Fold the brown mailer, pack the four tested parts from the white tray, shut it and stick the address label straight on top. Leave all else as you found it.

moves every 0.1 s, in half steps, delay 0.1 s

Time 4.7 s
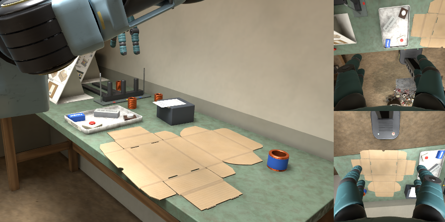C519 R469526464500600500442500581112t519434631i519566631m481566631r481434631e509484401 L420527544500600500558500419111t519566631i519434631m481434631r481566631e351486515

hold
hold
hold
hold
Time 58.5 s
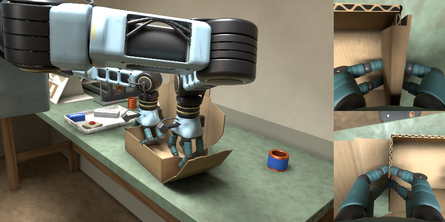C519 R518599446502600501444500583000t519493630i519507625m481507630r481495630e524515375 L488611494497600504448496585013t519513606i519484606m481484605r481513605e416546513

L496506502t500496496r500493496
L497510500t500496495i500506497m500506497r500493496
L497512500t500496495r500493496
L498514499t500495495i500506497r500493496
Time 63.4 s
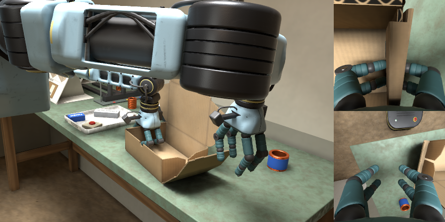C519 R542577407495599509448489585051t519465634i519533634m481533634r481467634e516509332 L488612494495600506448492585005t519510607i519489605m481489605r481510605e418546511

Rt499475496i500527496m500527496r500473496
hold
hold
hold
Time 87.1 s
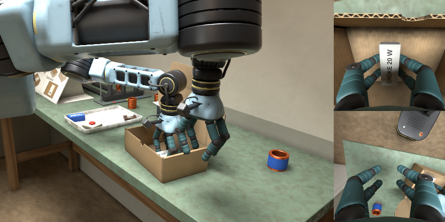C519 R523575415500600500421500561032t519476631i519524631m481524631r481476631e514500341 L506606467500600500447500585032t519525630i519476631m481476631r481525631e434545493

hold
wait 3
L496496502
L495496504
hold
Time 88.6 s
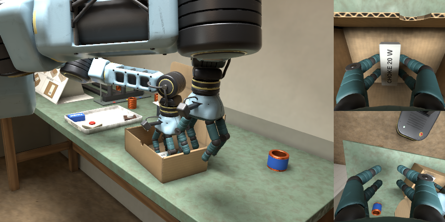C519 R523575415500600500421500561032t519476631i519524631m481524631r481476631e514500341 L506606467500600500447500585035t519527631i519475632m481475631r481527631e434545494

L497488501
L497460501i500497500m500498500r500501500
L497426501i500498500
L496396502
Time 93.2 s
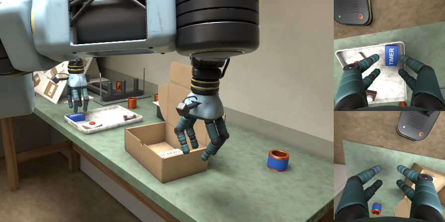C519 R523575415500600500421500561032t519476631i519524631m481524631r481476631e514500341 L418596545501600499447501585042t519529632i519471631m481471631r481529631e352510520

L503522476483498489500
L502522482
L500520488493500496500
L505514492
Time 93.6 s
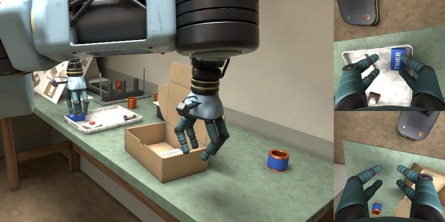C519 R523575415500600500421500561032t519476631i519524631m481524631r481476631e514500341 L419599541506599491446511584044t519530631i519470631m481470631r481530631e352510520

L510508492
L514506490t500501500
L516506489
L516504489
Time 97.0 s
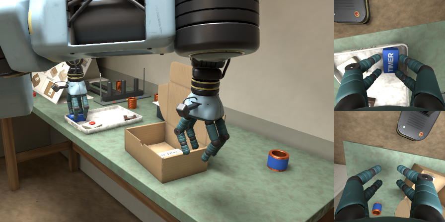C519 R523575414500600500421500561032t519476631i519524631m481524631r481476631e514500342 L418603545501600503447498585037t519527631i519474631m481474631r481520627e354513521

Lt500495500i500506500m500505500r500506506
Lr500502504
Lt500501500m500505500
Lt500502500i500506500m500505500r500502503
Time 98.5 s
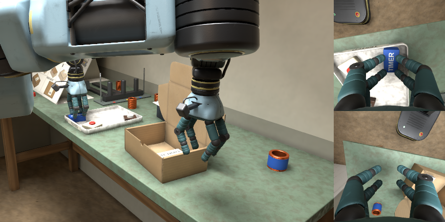C519 R523575414500600500421500561032t519476631i519524631m481524631r481476631e514500341 L419602544501600502447499585016t519520629i519487629m481487629r481520629e354513521

L541410457t500496499i500509497m500508497r500490497
L568428427t500495498i500510496m500509496r500489496
L595452406t500494498i500511495m500510496r500487496
L608472398t500493498i500512495m500511495r500486496
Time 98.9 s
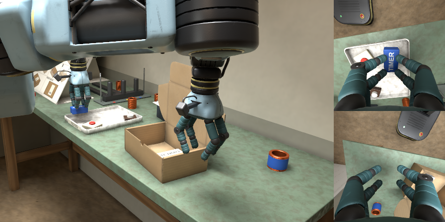C519 R523575415500600500421500561032t519476631i519524631m481524631r481476631e514500341 L423591540501600501447500585016t519520630i519488629m481487629r481520629e353511521

L614480395t500492498i500514494m500513495r500485495e582580524
L615484393t500491497i500515493m500514494r500483494
L615484390i500516492m500515493r500482493
L615484390t500490496i500517491m500516492r500481492
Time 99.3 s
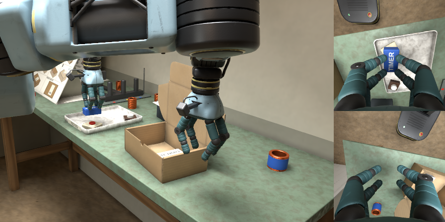C519 R523575415500600500421500561032t519476631i519524631m481524631r481476631e514500341 L440588525500600500447500585016t519520630i519488629m481487629r481520630e364522524

L615484390
L615484390
L616484391i500517492
L617484394
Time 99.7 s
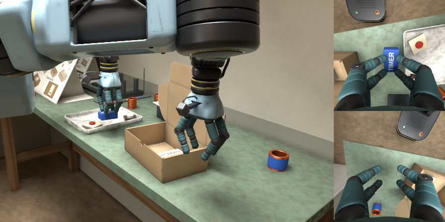C519 R523575415500600500421500561032t519476631i519524631m481524631r481476631e514500341 L457586509500600500447500585016t519520629i519487629m481487629r481520630e382533525

L618486400500498496500
L622488409503498495500
L626492421503500492500
L629496435505500492500
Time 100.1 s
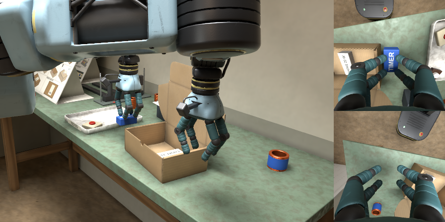C519 R523575415500600500421500561032t519476631i519524631m481524631r481476631e514500341 L475584494500600501447500585016t519520629i519487629m481487629r481520630e404540519

L627506446505500489500
L619518455506500487500
L590544470
L560568484
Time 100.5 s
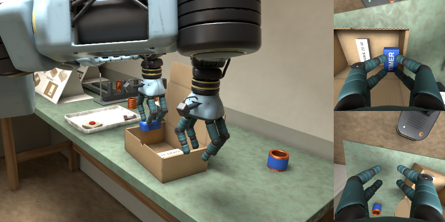C519 R523575415500600500421500561032t519476631i519524631m481524631r481476631e514500341 L495584485504600503447500585016t519520629i519487629m481487629r481520630e422540510

L531588496
L513596501
L502586504
L500568504
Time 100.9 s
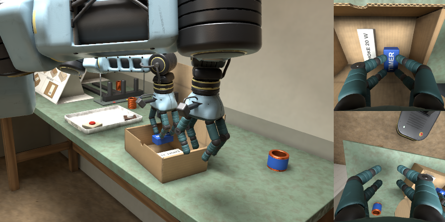C519 R523575415500600500421500561032t519476631i519524631m481524631r481476631e514500341 L503595482506600504447500585016t519520629i519487629m481487629r481520630e427543504

L496544502501500498500
hold
hold
Lm500505498r500494498
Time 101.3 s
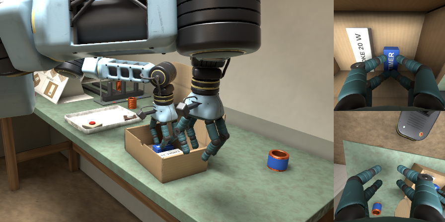C519 R523575414500600500421500561032t519476631i519524631m481524631r481476631e514500341 L503602483507600505447500585016t519520629i519487629m481497625r481509626e426545503

hold
L495514504
hold
Lt500494499i500510496m500499500r500499500
L495512504t500502501i500496500m500486504r500511503
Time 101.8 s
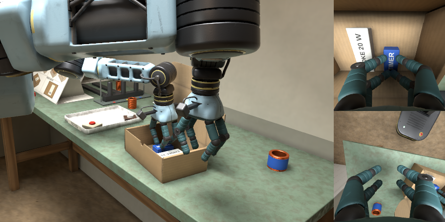C519 R523575414500600500421500561032t519476631i519524631m481524631r481476631e514500341 L503602483507600505447500585016t519520629i519488629m481496625r481509626e427545503

Lt500508502i500485502m500477505r500518504
L496510502t500509503i500483502m500478505r500518504
L496508502t500511504i500482503
L495502504t500510503i500491501r500507501
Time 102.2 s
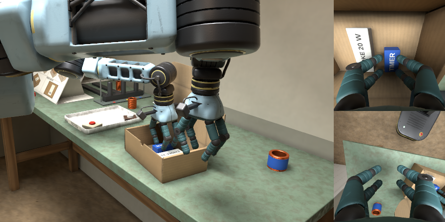C519 R523575414500600500421500561032t519476631i519524631m481524631r481476631e514500341 L503602483506600505447499585031t518523629i519476630m481476630r481524630e427545503

L495472504496500502500t500508502i500498500
L495434504494500506500i500501500r500501500
L491400506493500507500t500501500i500502500m500502500r500498500
L481388512494502510500t500492498i500510498m500510498r500490498
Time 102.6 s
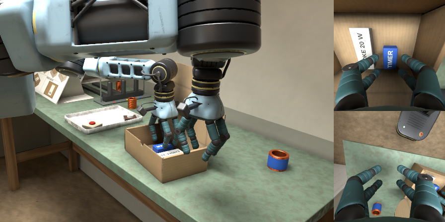C519 R523575415500600500421500561032t519476631i519524631m481524631r481476631e514500341 L503598483505600503447500585045t518533632i519471631m481472631r481528631e427544503

L450408530495506508500t500496499i500501500m500499500r500500501
L420436551496510507500t500493498i500508498m500507498r500493498
L396464574497514505500t500501500i500496501m500495501r500505501
L385484588498514503500
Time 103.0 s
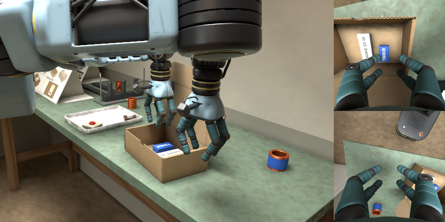C519 R523575414500600500421500561032t519476631i519524631m481524631r481476631e514500341 L497584487501600501449500586033t518526630i519477630m481477630r481523630e425539508

L385494600499516502500t500502501
L391500608499516502500
L406502618501516503500
L420506627501516503500
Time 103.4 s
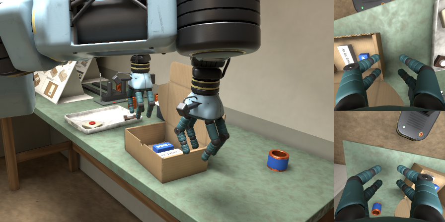C519 R523575415500600500421500561032t519476631i519524631m481524631r481476631e514500341 L480583502501600500456501590040t518528631i519472631m481472631r481528631e408538519

L438512636501516503500
L453518641502516501500
L466520644502516501500
L473522647502516501500
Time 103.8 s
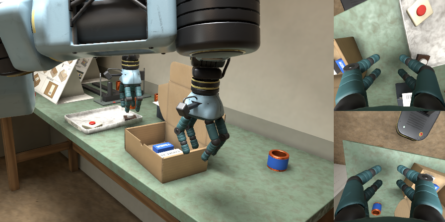C519 R523575415500600500421500561032t519476631i519524631m481524631r481476631e514500341 L471585522500600500464500593040t518528631i519472631m481472631r481528631e395535523

L477524644503516499500
L479528638501514498500
L483542612501512498500
L486552581
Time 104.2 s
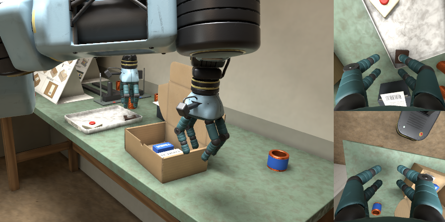C519 R523575415500600500421500561032t519476631i519524631m481524631r481476631e514500341 L468589544500600499472501596040t518528631i519472631m481472631r481528631e393533524

L491544548503506499500
L495528523
hold
hold
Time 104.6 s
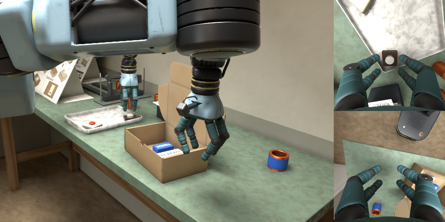C519 R523575415500600500421500561032t519476631i519524631m481524631r481476631e514500341 L467595552500600499475501597040t518528631i519472631m481472631r481528631e395534524

hold
hold
L500510507510498504500t500506500i500494500m500494500r500506500
L500518514520496506500t500508500i500491500m500491500r500509500
L502526523526494507500
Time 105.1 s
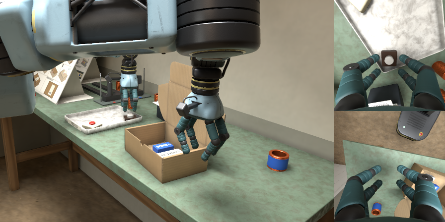C519 R523575415500600500421500561032t519476631i519524631m481524631r481476631e514500341 L467596552500600501475499597042t518529631i519471631m481471631r481529631e395534524

L501530524528494508500
L501528517523496505500i500498500r500502500
L501526510
L498518503
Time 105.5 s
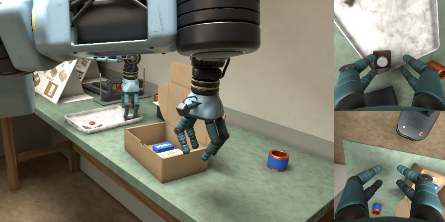C519 R523575415500600500421500561032t519476631i519524631m481524631r481476631e514500341 L467600556496599513473486595056t518536631i519464631m481464631r481536631e398535523

hold
hold
L497504501
hold
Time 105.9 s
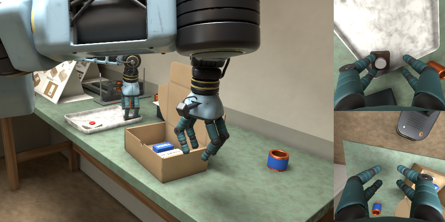C519 R523575415500600500421500561032t519476631i519524631m481524631r481476631e514500341 L467602557496599516472483595056t518536631i519464631m481464631r481536631e398536523

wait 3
L498502499
Lm500499500
hold
L492502502
L485502502
L479500503
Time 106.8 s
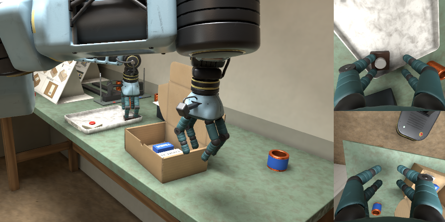C519 R523575415500600500421500561032t519476631i519524631m481524631r481476631e514500341 L467602557496599516472483595056t518536631i519463631m481463631r481536631e398536523

L476500504
L475500503
L476500504
L475500503
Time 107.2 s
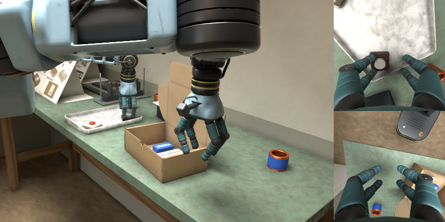C519 R523575415500600500421500561032t519476631i519524631m481524631r481476631e514500341 L464602558496599517472483595056t518536631i519463631m481463631r481536631e395535523

L477500502
hold
L488500500
hold
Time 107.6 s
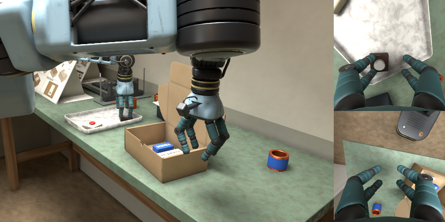C519 R523575415500600500421500561032t519476631i519524631m481524631r481476631e514500341 L461602558496599517472483595056t518536631i519463631m481463631r481536631e392535524

Lm500501500
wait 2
L498488496497500501500i500499501
L500478493494500498500
L505472482480498494500
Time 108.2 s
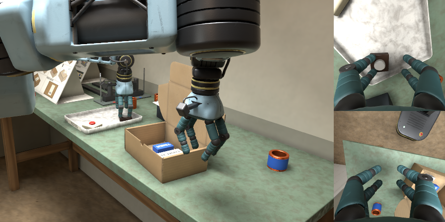C519 R523575415500600500421500561032t519476631i519524631m481524631r481476631e514500341 L461602558495599516472483595056t518536631i519463631m481463631r481536631e392535524

L508474472469498492500
L508482472469498492500i500501499
L505490482480500494500
hold
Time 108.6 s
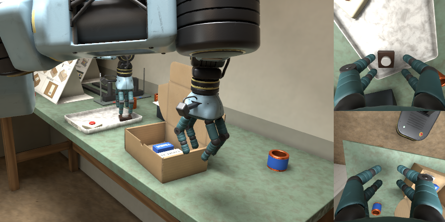C519 R523575415500600500421500561032t519476631i519524631m481524631r481476631e514500341 L462598555499600503471497596057t518536631i519463632m481464631r481536631e392534524

L499498494
hold
hold
L502508494500502500500i500501500r500499500
L504520490500504500500t500495499i500508499m500508499r500493499
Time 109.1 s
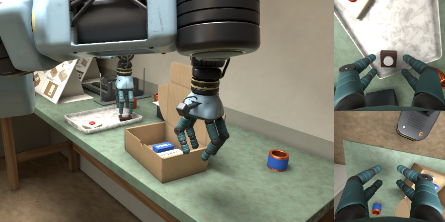C519 R523575415500600500421500561032t519476631i519524631m481524631r481476631e514500341 L462598554500600500471500596056t518536631i519464631m481464631r481536631e392534524

L506530490t500497500i500503500m500504500r500496500
L503534492t500493499i500510499m500510499r500490499
L500534496t500500501i500499500m500499500r500500501
L499534497t500501500r500502500
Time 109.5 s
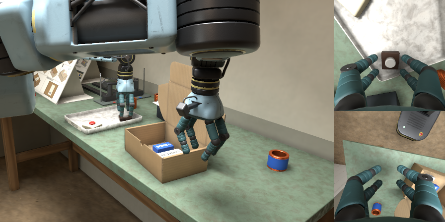C519 R523575415500600500421500561032t519476631i519524631m481524631r481476631e514500341 L463602553500600500473500596047t518532631i519469631m481469631r481531631e393535524

L499526497
Lt500501500i500498501r500502500
hold
hold
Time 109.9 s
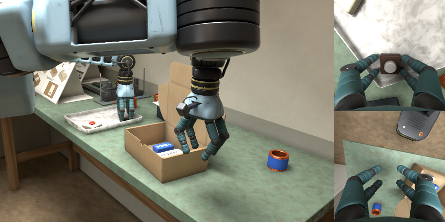C519 R523575415500600500421500561032t519476631i519524631m481524631r481476631e514500341 L463606553500600500473500596049t518533631i519467631m481467631r481533631e394537523

hold
hold
Lt500495500i500505500m500505501r500495500
hold
Lt500495500i500505500m500505500r500495500
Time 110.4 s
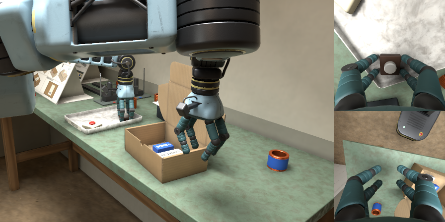C519 R523575415500600500421500561032t519476631i519524631m481524631r481476631e514500341 L463606553500600500473500596046t518531631i519469631m481469631r481531631e394537523

Lt500495500i500506500m500505500r500495500
Lt500496499i500507499m500507499r500494499
Lt500490498i500516496m500516496r500485496
Lt500484495i500525491m500525491r500476492
Lt500484495i500526491m500526491r500475492
L498486499
L498466499
L499438494
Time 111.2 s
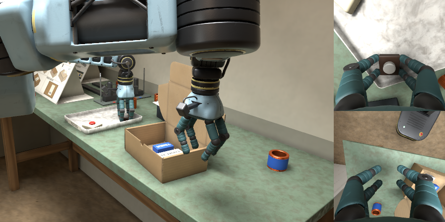C519 R523575415500600500421500561032t519476631i519524631m481524631r481476631e514500341 L463606553500600500473500596039t518527631i519472631m481473631r481528631e394537523

L501410484500498500500
L506402457500496500500
L516412418500492500500
L523434382500488500500
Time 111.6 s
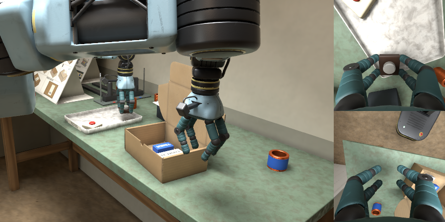C519 R523575415500600500421500561032t519476631i519524631m481524631r481476631e514500341 L463596551500600500472500596039t518527631i519472631m481473631r481528631e392534524

L529454357499486502500
L531464347499484502500
L534472342499484502500
L537476341497484501500
